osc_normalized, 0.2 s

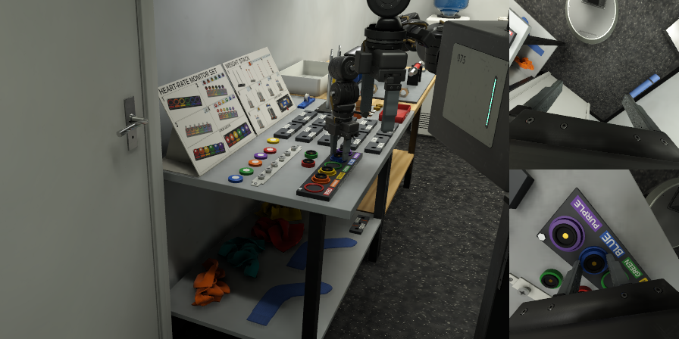R 227 -584 36, 0 0 -100, -50 87 0, 45. L 371 110 385, 0 0 -100, 0 100 0, 110. Base. Camera 696 990 656, -11 -92 -39, -99 11 2

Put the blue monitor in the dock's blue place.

[0.003, -0.003, -0.002, 0.000, 0.000, 0.000, -0.09, 0.000, 0.000, 0.000, 0.000, 0.000, 0.000, -1.00, 0.000, 0.000, 0.000]
